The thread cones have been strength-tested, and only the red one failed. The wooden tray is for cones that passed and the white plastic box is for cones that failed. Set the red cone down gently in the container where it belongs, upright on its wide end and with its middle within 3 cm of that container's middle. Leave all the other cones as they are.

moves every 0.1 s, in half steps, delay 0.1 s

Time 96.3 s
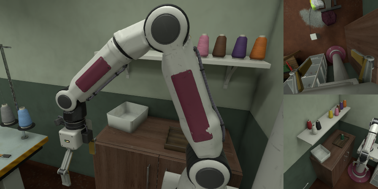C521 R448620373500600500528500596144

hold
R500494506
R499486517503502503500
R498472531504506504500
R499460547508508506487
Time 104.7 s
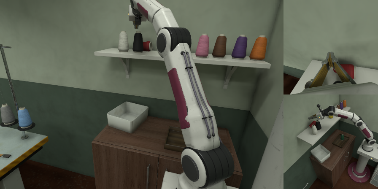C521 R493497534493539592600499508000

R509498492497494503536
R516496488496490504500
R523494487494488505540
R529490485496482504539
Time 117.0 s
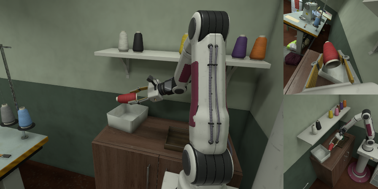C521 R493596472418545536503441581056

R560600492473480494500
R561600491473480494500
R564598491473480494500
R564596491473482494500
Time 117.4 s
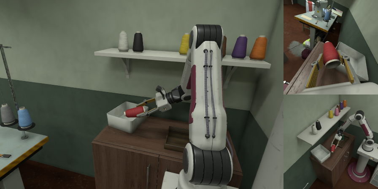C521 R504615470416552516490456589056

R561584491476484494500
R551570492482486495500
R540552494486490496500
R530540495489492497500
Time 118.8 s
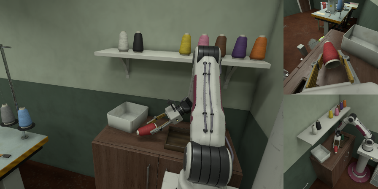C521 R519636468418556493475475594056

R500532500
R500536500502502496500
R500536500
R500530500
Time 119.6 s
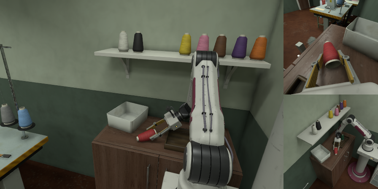C521 R519646468419558494475475594056

hold
R500504500500500497524
hold
hold
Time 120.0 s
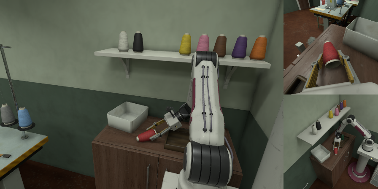C521 R519646468419558494476475594056

hold
hold
hold
hold
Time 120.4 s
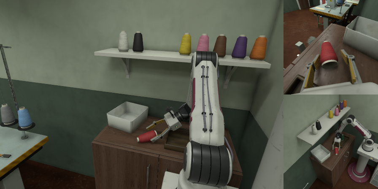C521 R519646468419559494475475594081

hold
hold
hold
hold
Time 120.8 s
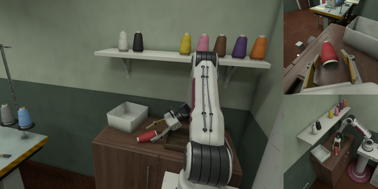C521 R519646468419559494475475594081

R500492497
R502484493
R502474487
R501468486500502500500
R491470490497510500500
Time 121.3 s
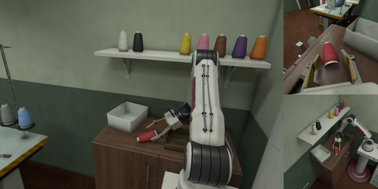C521 R519644466419559495475475594081

R480474496494520502500
R470476500493528504500
R466472501491534502500
R464472505493538501500
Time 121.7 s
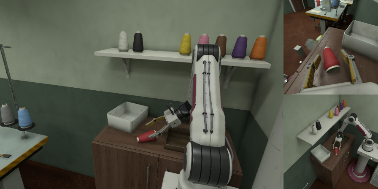C521 R515638465419558504489478597081

R464476508493540501500
R467480511497540500500
R468482515500540497500
R473484518503538495500
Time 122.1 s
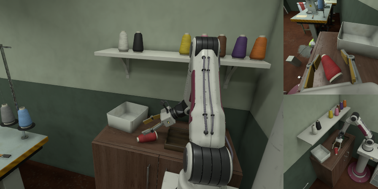C521 R508633467422558523515482597081

R478488520503536492500
R482490522505532488500
R483492520508530485500
R486492520510526481500
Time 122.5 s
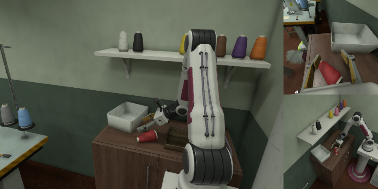C521 R504631471433562541535478591081

R488494516508522476500
R488494513507514469500
R488496508506506465500
R491496505506498462500
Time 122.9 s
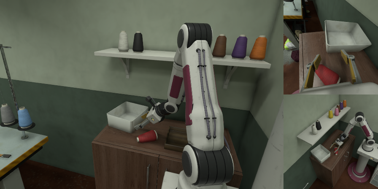C521 R502630474450569552541466585081

R494496502505492461500
R496494501504488462500
R497496500502486460500
R501496499501486462500
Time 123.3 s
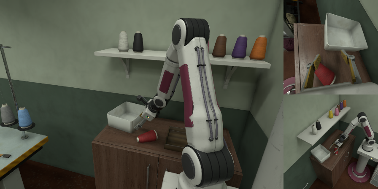C521 R501629474466579552527456586081

R503498497501486462500
R503498497499484463500
R503498495498484462500
R505498493498486462500
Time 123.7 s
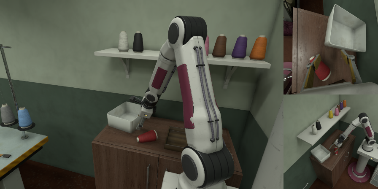C521 R501629474481585549506452587081

R506500492496486463500
R506502492496488466500
R508502491494488466500
R506504486491490465500
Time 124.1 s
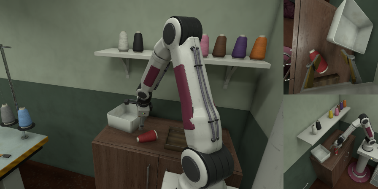C521 R502629472498589545487455588081

R506504486491490465500
R507504483489492467500
R510506481486494467500
R508508476484496466500
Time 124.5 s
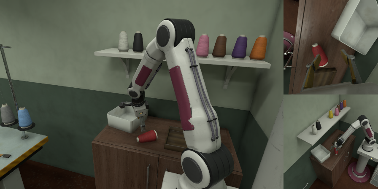C521 R504630469515591539472466590081

R507510475481498469500
R506508473482500473500
R506508476483500478500
R504506480485500484500
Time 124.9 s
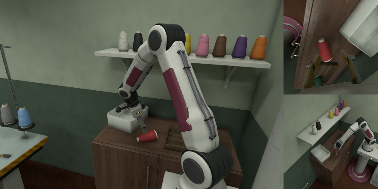C521 R505631465532590528466483593081

R504504486488500487500
R500502492
R500502494496500496500
R500502497497500497500
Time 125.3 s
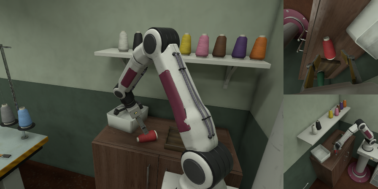C521 R505632462539589523465492593081

R501500499
hold
hold
R501514501499502499500
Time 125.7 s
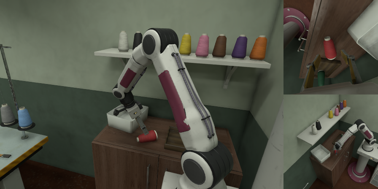C521 R506632462540589521465493593081

R501530501497502497500
R501548501496504493500
R503558503496504493500
R503560503496504493500
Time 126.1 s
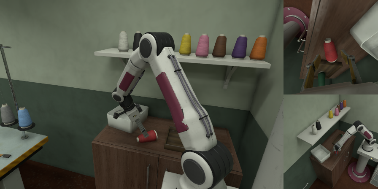C521 R506640462544588518467497594081

R503554500495504494500
R500542500
R500530500
R500520500
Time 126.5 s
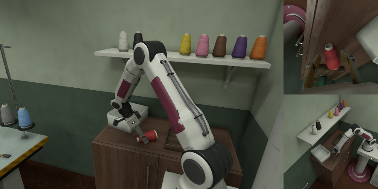C521 R506648462547587515468500595081

R500512500
R500506500
R500502500
R500502500500500500460
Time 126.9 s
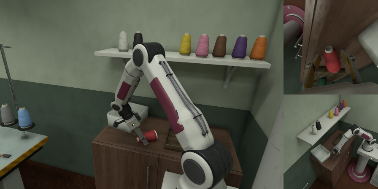C521 R506650462546587515468500595081

R500502500500500500460
R500500500500500500460
hold
R500498500500500500460
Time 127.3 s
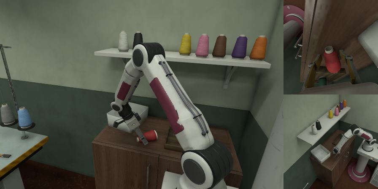C521 R506650462546587516468500595047

R500500500500500500460
R500500500500500500490
R500500500500500500490
R500500500500500500490
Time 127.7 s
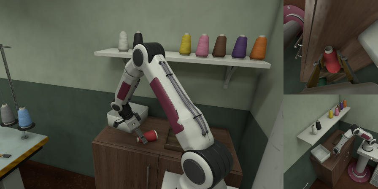C521 R506650462546587515468500595045

hold
R500498500
R500490500
R500478500
R500464500
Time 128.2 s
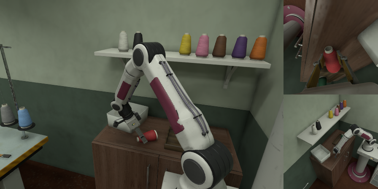C521 R506649462546587516468500595045

R500456500501498501500
R500454500503498503500
R501462499503498503500
R501474499
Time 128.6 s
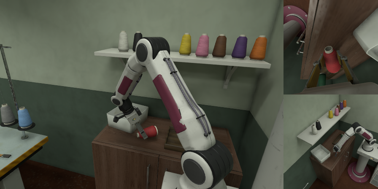C521 R506641462545588517467498594045

R500486500501500501500
hold
hold
hold
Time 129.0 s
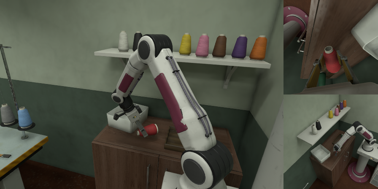C521 R506639462544588518467497594045

R500492506503502503500
R498484513505504506500
R496474520511508512500
R494466527515510516500
R492454536519512521500
